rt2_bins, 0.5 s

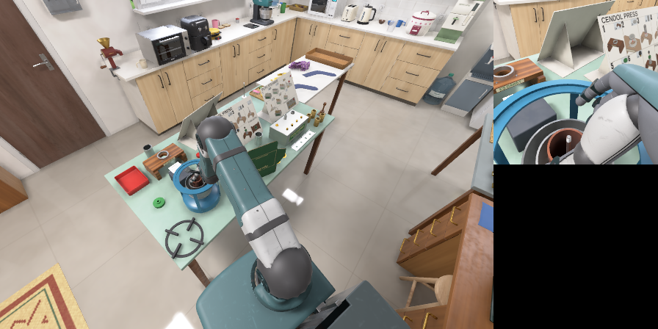R 698 -2 243, 42 45 -79, 74 -68 0, 57, tips 15 -2 124, 15 95 125, 7 43 74. Base. Camera 5 130 1063, 55 -36 -76, -55 -84 0

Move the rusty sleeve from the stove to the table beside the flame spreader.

0 129 127 95 129 128 129 133 128 133 128 128 123 128 128 128 128 128 128 128
